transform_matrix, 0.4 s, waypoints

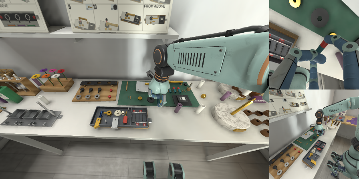R 415 114 82, 3 -1 -100, 1 -100 1, 41, tips 0 17 118, 31 16 149, -30 15 149. Base. Head 3 45. Camera 103 214 468, 70 3 -71, 5 -100 0
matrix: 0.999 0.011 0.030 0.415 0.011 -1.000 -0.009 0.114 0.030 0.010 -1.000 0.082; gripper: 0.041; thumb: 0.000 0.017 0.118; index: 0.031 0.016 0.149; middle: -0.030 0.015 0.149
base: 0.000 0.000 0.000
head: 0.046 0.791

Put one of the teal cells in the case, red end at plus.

matrix: 0.997 0.011 0.079 0.357 0.011 -1.000 0.003 0.204 0.079 -0.002 -0.997 0.080; gripper: 0.027; index: 0.020 0.013 0.147; middle: -0.019 0.013 0.147
